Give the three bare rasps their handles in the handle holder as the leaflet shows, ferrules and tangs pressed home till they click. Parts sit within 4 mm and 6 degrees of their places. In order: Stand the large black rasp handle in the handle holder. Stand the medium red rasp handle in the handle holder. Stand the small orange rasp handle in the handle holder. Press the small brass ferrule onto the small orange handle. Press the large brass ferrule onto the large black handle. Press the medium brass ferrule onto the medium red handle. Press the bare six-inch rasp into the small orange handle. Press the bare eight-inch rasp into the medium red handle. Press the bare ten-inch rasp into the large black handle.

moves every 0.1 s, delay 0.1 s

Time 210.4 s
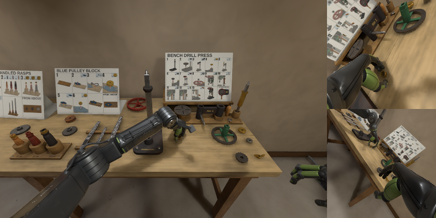C535 R605599295487597522449474582048t515516624i524578625m506579625r490541565l479539560e611613219 L520625368500600500446500416035t515478624i524428625m506428625r490460566l479461559e445588304

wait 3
L500498500
Lt500496500i500504500m500505500
L500498500
Lt500496500i500504500m500505500
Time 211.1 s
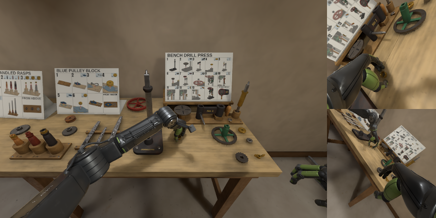C535 R605599295487597522449474582048t515516624i524578625m506579625r490541565l479539560e611613219 L521625368500600500446500416031t515476624i524430625m506431625r490460566l479461559e446588304

Lt500497500i500504500m500505500
Lt500497500i500504500m500505500
Lt500497500i500504500m500505500
Lt500496500i500504500m500505500
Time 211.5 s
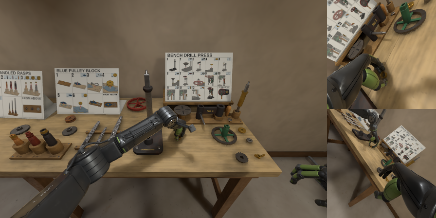C535 R605599295487597522449474582048t515516624i524578625m506579625r490541565l479539560e611613219 L521625368500600500446500416020t515472624i524436625m506438625r490460566l479461559e446588304

Lt500496500i500504500m500505500
Lt500496500i500504500m500505500
Lt500501500i500504500m500500499
Lt500498500i500501500m500502499
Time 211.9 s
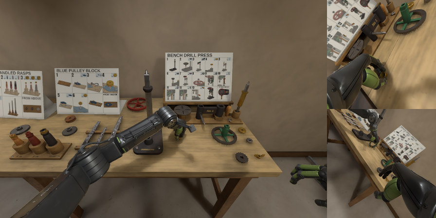C535 R605599295487597522449474582048t515516624i524578625m506579625r490541565l479539560e611613219 L521625368500600500446500416015t515471625i524440625m506441626r490460566l479461559e446588304

Lt500491498i499502499m500504498r500500498l500500499
Lt501484495i499504498m500507497r500500497l501500497
Lt501487496r500500497
Li499506498m500507497r500500497l501499497
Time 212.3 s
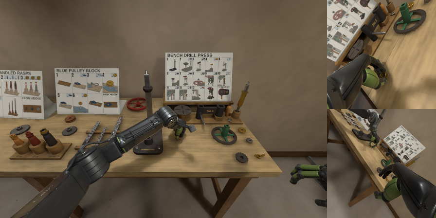C535 R605599295487597522449474582048t515516624i524578625m506579625r490541565l479539560e611613219 L521625368500600500446500416013t515469624i524440625m506441625r490460564l479461557e446588304

L499497499r500500497
L499487499r500500497l500500498
L497476499r500500497l500500498
L490467498
